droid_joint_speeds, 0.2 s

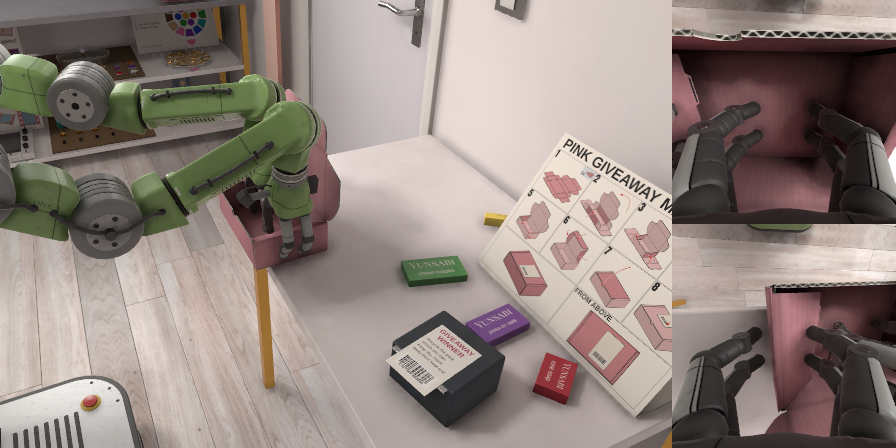R joints -3 17 25 67 138 140 43, 569 -126 787, 0 19 -98, 0 98 19, 48, tips 19 -32 147, 18 33 146, -18 32 146, -18 -32 147. L joints -21 22 41 31 38 -114 -32, 582 2 757, 1 0 -100, 2 100 0, 53, tips 18 34 147, 18 -34 146, -18 -34 146, -18 33 146. Torso joints 636. Base. Camera 254 -938 1434, 37 73 -58, 89 -45 2

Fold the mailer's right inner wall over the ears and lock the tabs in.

[-0.25, 0.01, -0.05, -0.08, -0.40, -0.14, 0.18, 0.63, 0.000, 0.015, 0.000, 0.000, 0.011, 0.000, 0.000, 0.020, 0.000, 0.000, 0.019, 0.000, 0.00, 0.00, 0.00, 0.00, 0.00, 0.00, 0.00, 0.47, 0.000, 0.000, 0.000, 0.000, 0.000, 0.000, 0.000, 0.000, 0.000, 0.000, 0.000, 0.000, 0.000, 0.000, 0.000, 0.00]
